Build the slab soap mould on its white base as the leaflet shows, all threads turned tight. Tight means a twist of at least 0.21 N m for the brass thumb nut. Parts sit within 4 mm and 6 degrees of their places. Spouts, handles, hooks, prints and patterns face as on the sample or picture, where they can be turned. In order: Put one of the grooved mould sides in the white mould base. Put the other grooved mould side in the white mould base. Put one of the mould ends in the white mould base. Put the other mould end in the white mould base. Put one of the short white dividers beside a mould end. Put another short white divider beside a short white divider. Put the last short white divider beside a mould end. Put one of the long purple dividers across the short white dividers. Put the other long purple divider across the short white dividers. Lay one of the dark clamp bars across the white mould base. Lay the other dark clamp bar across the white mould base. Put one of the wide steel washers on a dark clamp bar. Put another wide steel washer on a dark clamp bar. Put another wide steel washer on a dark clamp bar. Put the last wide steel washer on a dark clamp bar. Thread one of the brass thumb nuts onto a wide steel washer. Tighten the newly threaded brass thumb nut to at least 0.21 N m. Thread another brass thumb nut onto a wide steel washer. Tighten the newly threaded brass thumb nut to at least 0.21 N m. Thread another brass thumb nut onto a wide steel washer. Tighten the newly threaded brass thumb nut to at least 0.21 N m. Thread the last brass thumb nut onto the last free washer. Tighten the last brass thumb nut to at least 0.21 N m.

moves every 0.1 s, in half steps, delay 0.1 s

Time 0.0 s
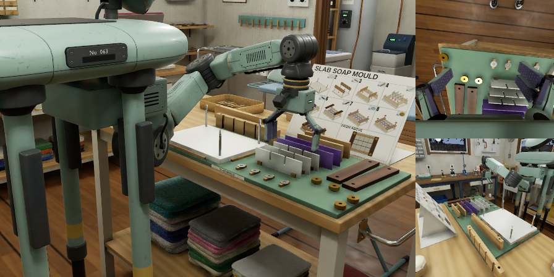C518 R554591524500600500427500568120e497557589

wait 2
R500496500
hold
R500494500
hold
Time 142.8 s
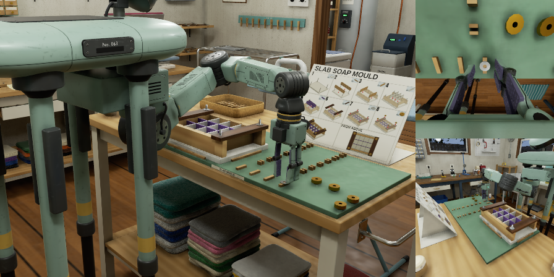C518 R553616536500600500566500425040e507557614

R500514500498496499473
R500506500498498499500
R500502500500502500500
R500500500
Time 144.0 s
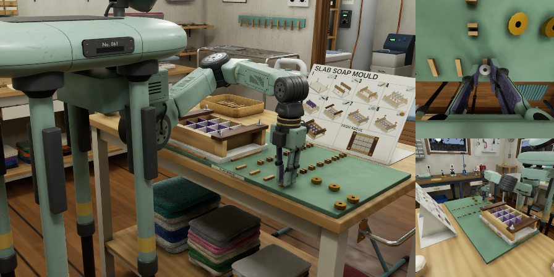C518 R553618536500600500567500425021e507558614

R453422546e438480532
R433412567e412484544
R418412583e392490548
R409416590e383500548
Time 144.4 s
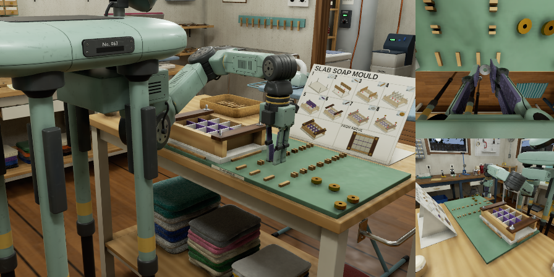C518 R544603544501600500567499425021e495554620

R405436592e383516545
R405460592e367514535
R409482590e356510524
R411496586e343502506
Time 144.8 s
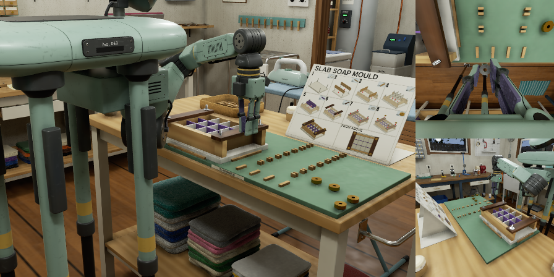C518 R528591560501600499567499425021e469556629

R422508576e345496491
R436518561e373502485
R460520538e420506488
R480518521e458504492
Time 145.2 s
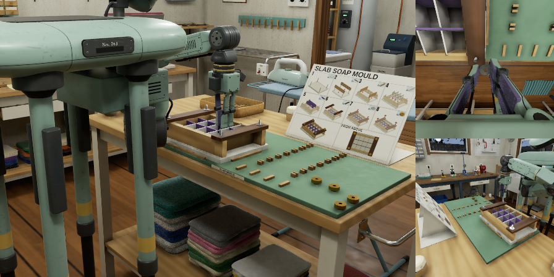C518 R510591578500600500567500425021e440557629

R495512508e482498496
hold
R500500500
hold
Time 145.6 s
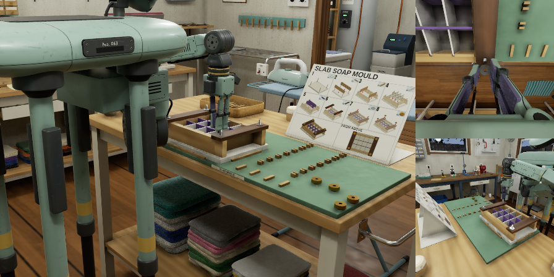C518 R507593581500600500567500425021e434557628

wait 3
R502502501
R504502505
R509502508
R511502509
R509504508
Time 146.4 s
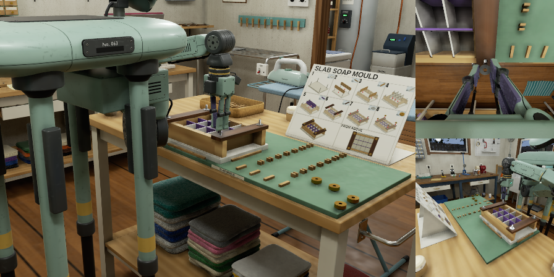C518 R508594581500600500567500425021e435557628

R506504506
R503506502
R502508501
R500508500
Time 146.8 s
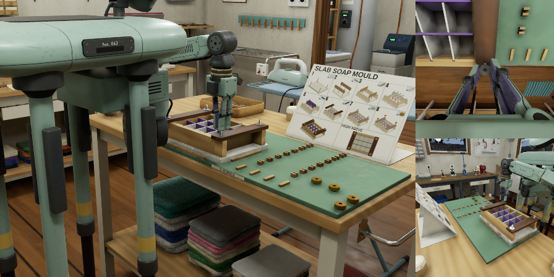C518 R510594583500600500567500425021e435558628

R500506500
R500504500
hold
hold
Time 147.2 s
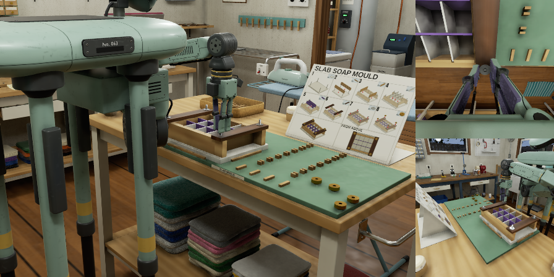C518 R510596583500600500567500425021e435558628

hold
R500506500
R500514500
R500518500
R500514500
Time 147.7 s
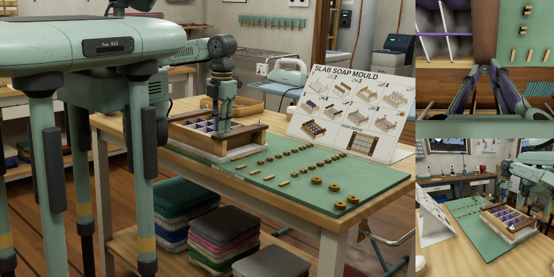C518 R510597583500600500567500425021e435559629

R498510499
R500504500500500500513
R500502500
hold
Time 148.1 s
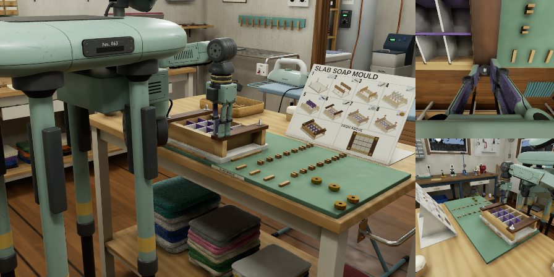C518 R510599583500600500567500425022e435560629

hold
hold
hold
R500492500
R501482498
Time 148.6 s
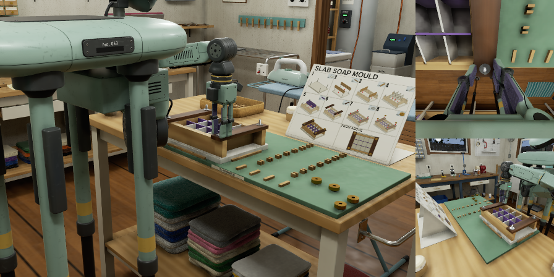C518 R510599583500600500567500425034e435560629

R510462492500498500500
R522450483500492500500
R549456467500484500500
R572474448500476500509e585436484
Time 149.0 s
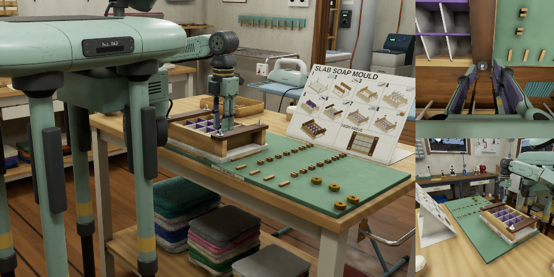C518 R511593581500600500568500427034e438555628

R593490433500468500500e630464496
R607496423500464500500e659490498
R611500420498462499500e664502486
R611502420499462497500e655510474
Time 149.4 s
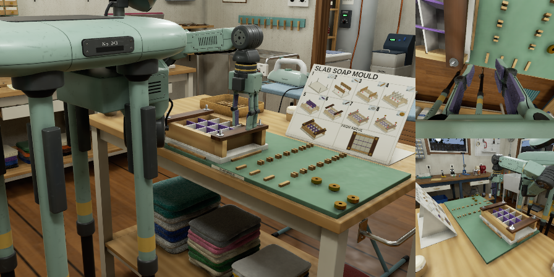C518 R529589569499600500582501442043e462546626

R611506420499462497500e646510461
R612514419501462498500e639512450
R611532420501460498500e623508442
R611552420499460497500e621532441
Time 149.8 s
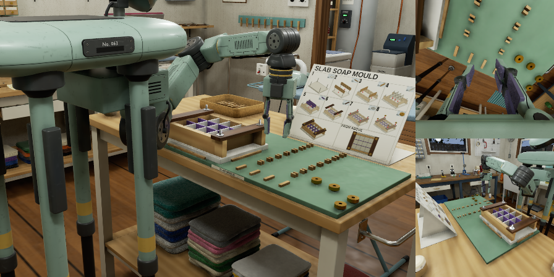C518 R551590552499600500594501466043e493547618

R610570422499462497500e612540438
R607582423499464497500e601540433
R593580433499468497500e581532435
R576568446499474497500
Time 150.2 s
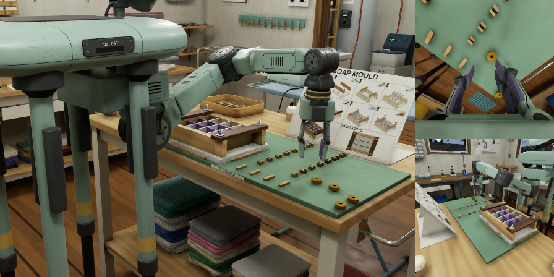C518 R574603536499600500600501492043e516553604

R549546467499482497500
R528526482
R509512494
hold
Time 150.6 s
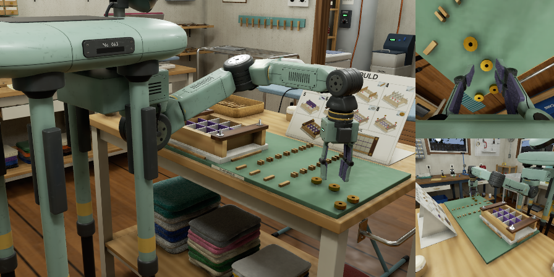C518 R585613528499600500600501506043e525557595

hold
hold
R502500501500498500500
hold
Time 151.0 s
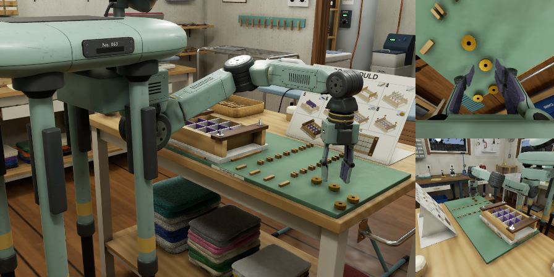C518 R585613528500600500600500506043e525558596

hold
hold
R500506500
R502512501
R502524501
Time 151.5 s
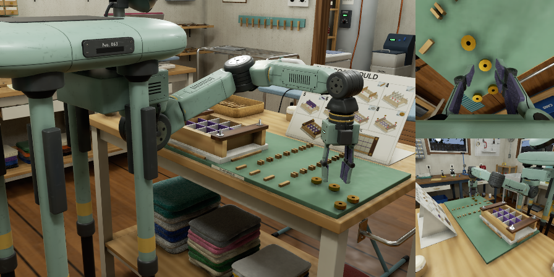C518 R585613528500600500600500507043e525558595

R502532501500498500500
R500528500500496500500
R500518500500496500476
R500508500500500500500
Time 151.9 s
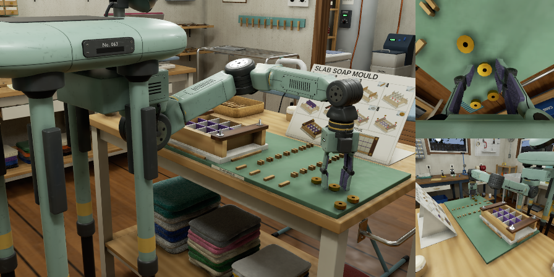C518 R586619528500600500600500508043e526560596

R500504500500502500500
R500500500
R500500500500502500500
hold
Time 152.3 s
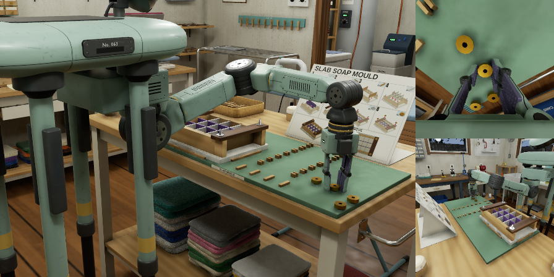C518 R585620528500600500600500508028e526561596

hold
R500494500
R498484503500498500500
R491460515500496500490
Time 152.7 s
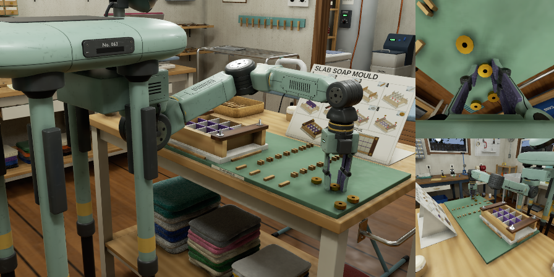C518 R585619528500600500600500507027e526560596

R480438532500490500500
R464416558500484500500
R450410580500476500500e431460554
R441408600500472500500
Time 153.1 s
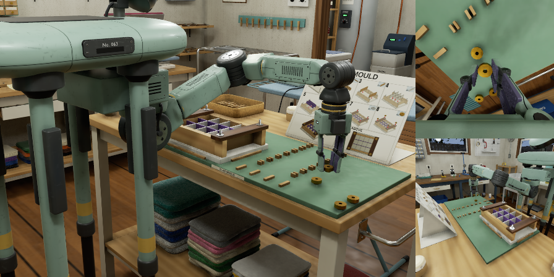C518 R580606536500600500599500515027e520554600

R434416610499468502500
R430438612501468503500
R429458614501466503500
R429480614501466503500e394496554
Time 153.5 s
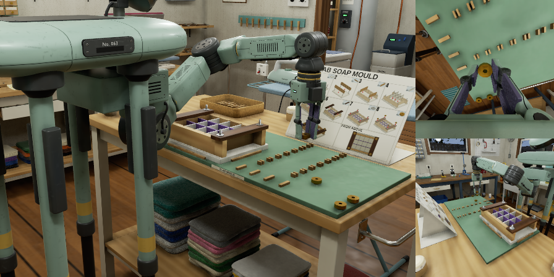C518 R567591558501600500593499536027e501547613

R431492615501466503500e393508551
R429500614501466503500e394514545
R429500614502466501500
R431500610500468500500
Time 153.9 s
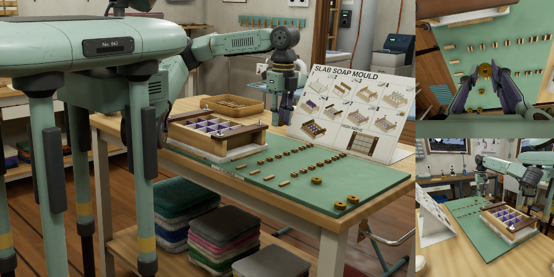C518 R553589581500600500582500558027e479547623

R433502611500468500500
R433502611499468502500e404518514
R432500613501468503500e408520509
R429500614502466501500e414518503
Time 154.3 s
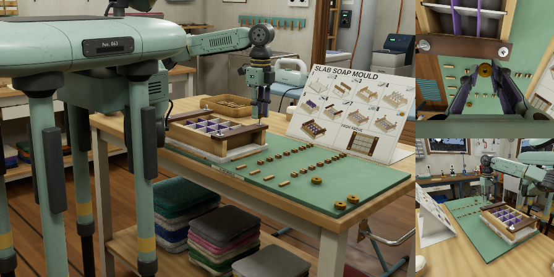C518 R539589604500600499567500574027e457550628

R430500612502468501500
R431500610502468501500
R432500613502468501500
R433500611502468501500e444512491
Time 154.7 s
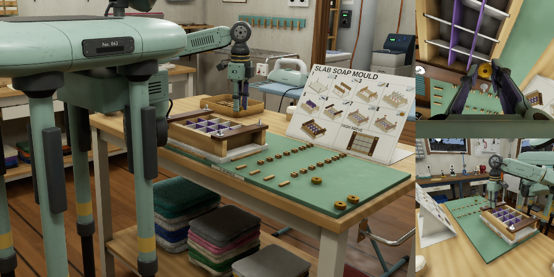C518 R527589624500600500550500586027e440554628

R431500610500468500500e448498484
R432500609500468500500e455480477
R436498604502468501500
R446502591502472501500
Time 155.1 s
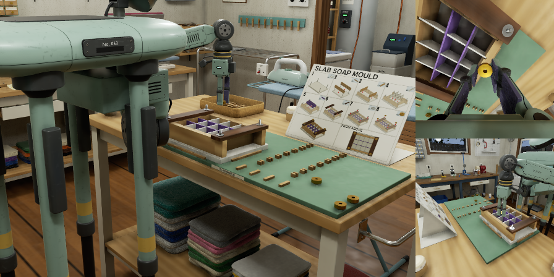C518 R513590646500600499529501596027e429553624

R456506574502478501500
R472512549502488501500
R485514524502494501500
R497510508
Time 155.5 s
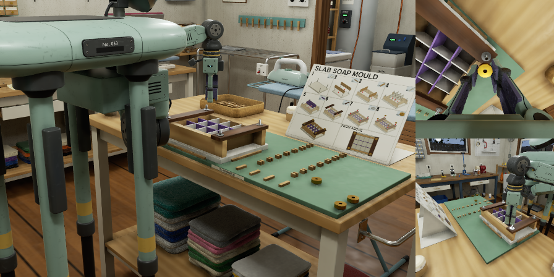C518 R503591662500600499514501599027e425553623

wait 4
R500500500
hold
hold
R497500501
R493502500
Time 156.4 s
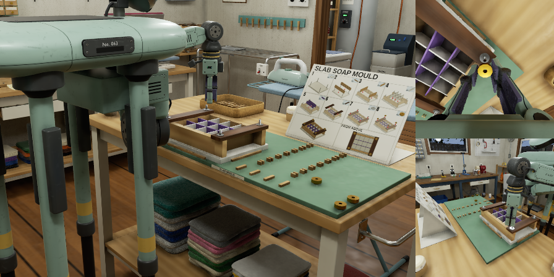C518 R503592663500600500513500599027e425554623

R486502500
R483502501
R486502500
R490504501
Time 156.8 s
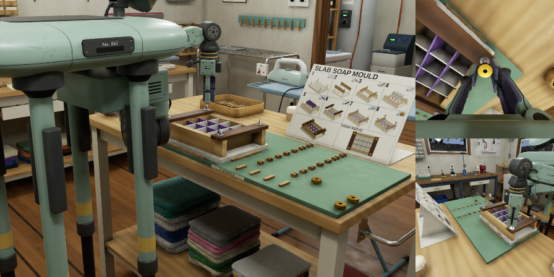C518 R501592663500600500513500599027e423554623

R496506500
R497508501
R500508500
R500506500
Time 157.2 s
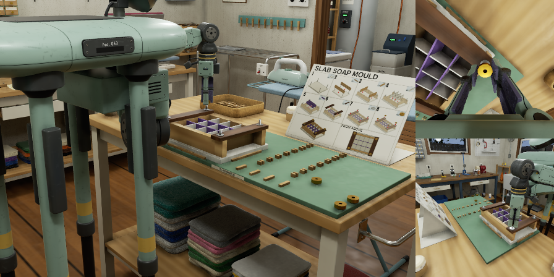C518 R499594663500600500513500599027e422555622

hold
R500502500
hold
hold
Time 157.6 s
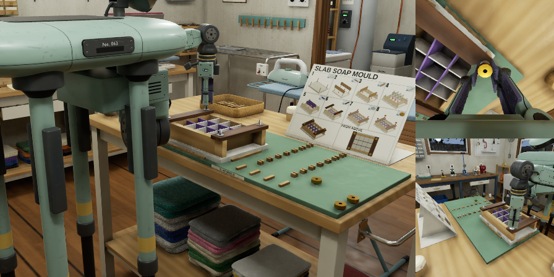C518 R499594663500600500513500599027e422555622

R500506500
R500512500
R500516500
R500514500501504498500
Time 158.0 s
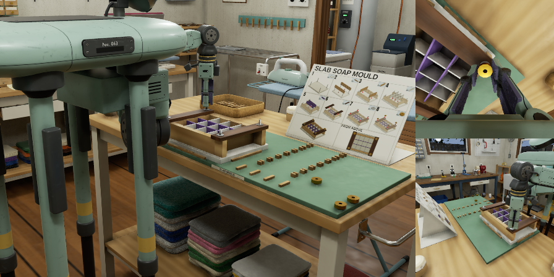C518 R499596663500600500513500599027e421556623

R500510500501528498500
R500504500500560500500
R500504500500592500500
R500504500500612500500e500512504
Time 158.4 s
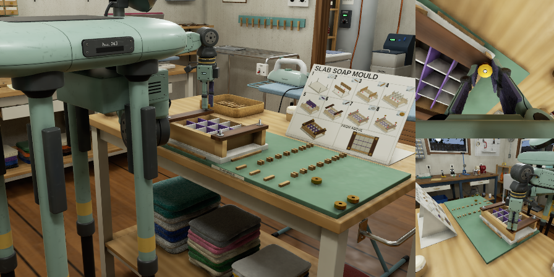C518 R499597663500600500532500595027e421558623

R500504500500624500500
R500504500500626500500e501506503
R500502500500628500500e501494498
R500502500502628501500
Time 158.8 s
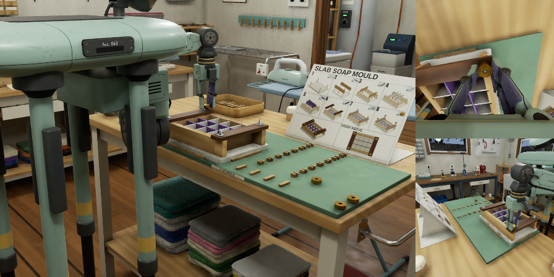C518 R499597663500600500591500541027e421560624

R500502500502626501500e500498500
R501502498500628500500e502500501
R501502498499628502500
R501502498499626502500e502502501
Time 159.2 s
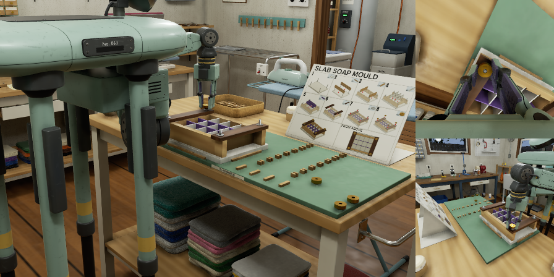C518 R499597664500600500590500455027e421560624

R501502498499628502500e500500500
R501502498500626500500e500500500
R501502498500624500500e501496498
R501502498500624500500
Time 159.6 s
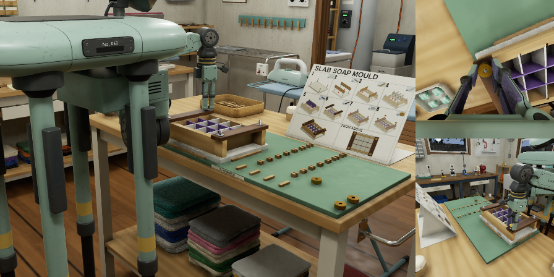C518 R499597664500600500522500402027e421560624

R501502498502626501500e500498500
R501502498502628501500e500498500
R499500497500624500500
R499500497500626500500e499494497
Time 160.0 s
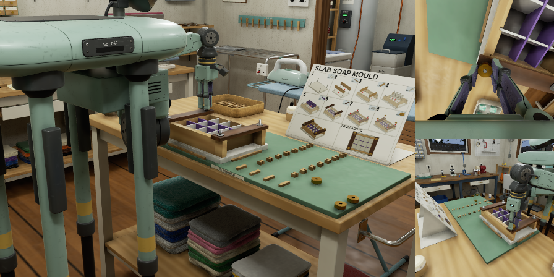C518 R500598663500600500439500421027e421560624

R499500497500626500500
R499500497500628500500e499494497
R498500499499624502500e500498500
R498500499502622501500
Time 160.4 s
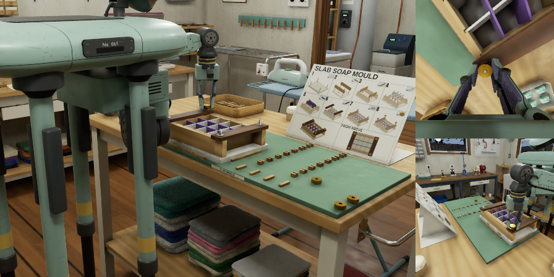C518 R500598663500600500400500497027e421560624

R498500499502608501500
R498500499499584502510
R500500500499550502500
hold
